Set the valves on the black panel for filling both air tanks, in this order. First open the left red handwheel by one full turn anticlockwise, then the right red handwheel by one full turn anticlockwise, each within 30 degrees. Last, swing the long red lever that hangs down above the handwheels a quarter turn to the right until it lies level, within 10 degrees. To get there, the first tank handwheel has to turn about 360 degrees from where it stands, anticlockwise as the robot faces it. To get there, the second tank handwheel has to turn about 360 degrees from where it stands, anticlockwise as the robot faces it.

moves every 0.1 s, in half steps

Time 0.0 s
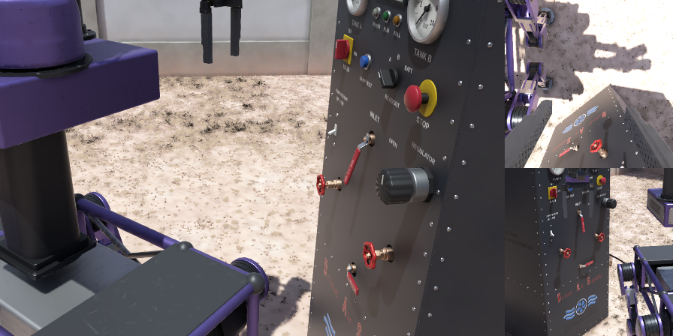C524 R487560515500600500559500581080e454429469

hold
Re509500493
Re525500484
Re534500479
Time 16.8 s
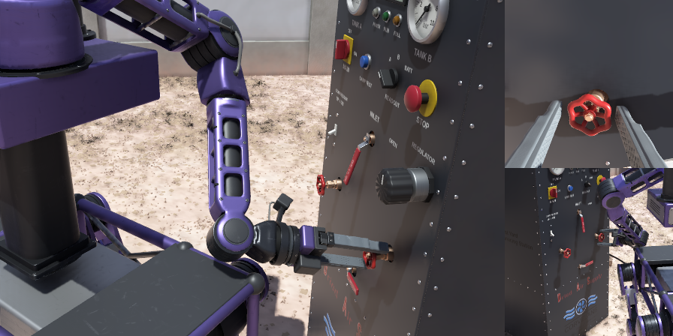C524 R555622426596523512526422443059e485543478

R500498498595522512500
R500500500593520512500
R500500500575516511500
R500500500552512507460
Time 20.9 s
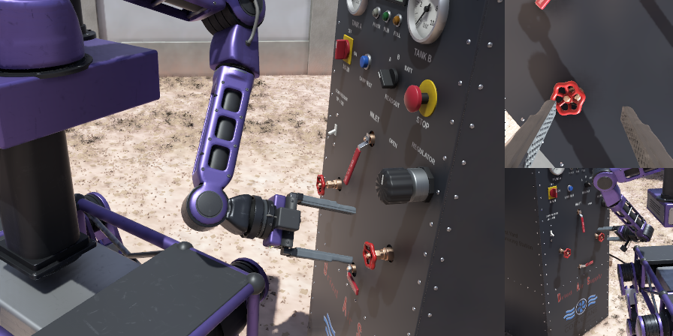C524 R543613430596528510516422560072e493527479

R481466541595534525500e494422534
R483468540593538524500e522400502
R485466540593542524500
R489468541591544524500
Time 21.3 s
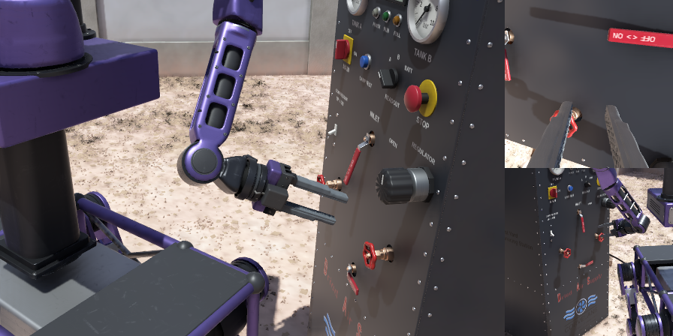C524 R539606439592539506539409489036e496506479

R491468543592546522500
R490468545590548520500
R492468545588550517500
R496468546587552515500
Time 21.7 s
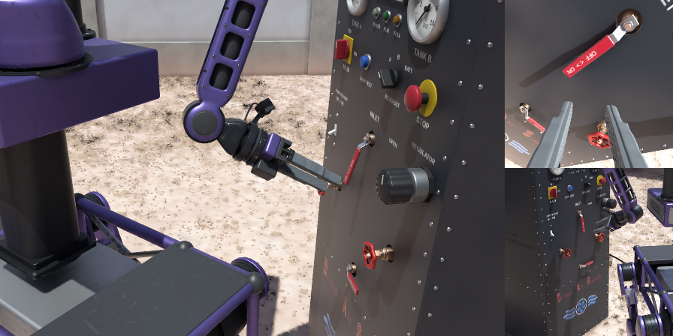C524 R537600448588548502535439429036e504484465

R500472545581550512500
R503478541574544509500
R507486530558536506500
R511494520540524503500
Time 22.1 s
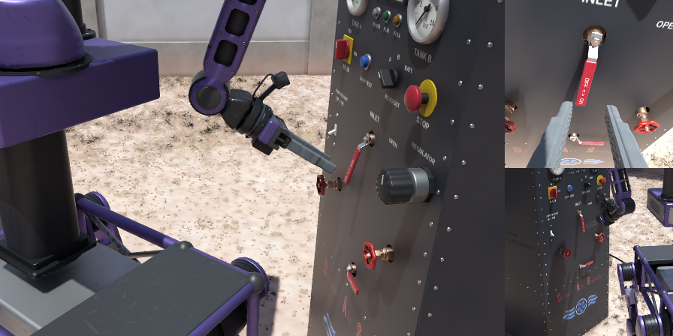C524 R538594458584554500503496400036e507475452

R508500512520512499500
hold
R500500500500500500500
hold
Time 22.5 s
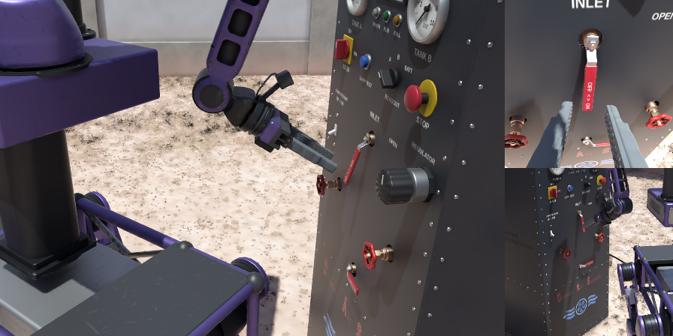C524 R539594459584554500497505400036e508475450

R502500498
R510508500
R520514501
R532524502
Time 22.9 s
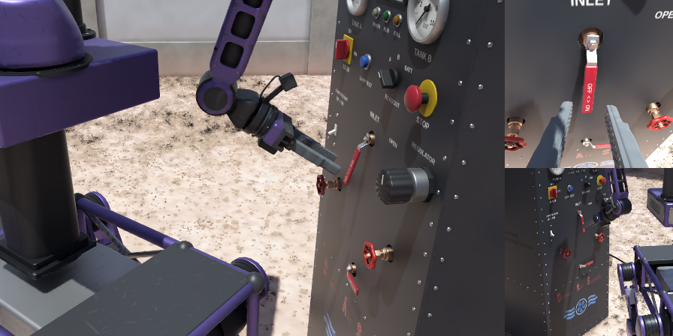C524 R541596459584554500497505400036e509476450

R540528501
R536524500
R526516500498500500464
R514508500
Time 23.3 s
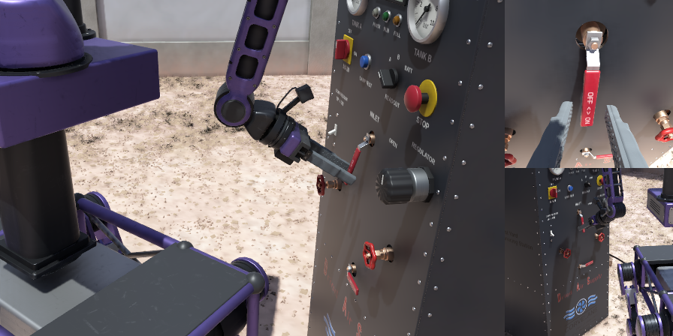C524 R548601459584554500497504400036e510480449

hold
hold
hold
hold
R500500498
